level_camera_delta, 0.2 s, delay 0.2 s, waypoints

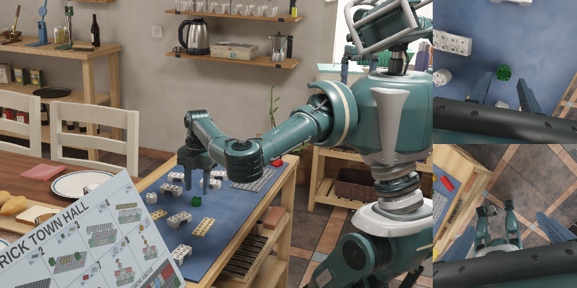R 493 405 1759, 0 100 0, 89 0 46, 110. L -42 658 1407, 0 100 1, 91 0 -42, 46. Base. Camera 722, 1 35 94, 100 -2 0

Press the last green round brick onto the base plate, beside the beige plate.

R500500500 L498519500500500500500 B499500500
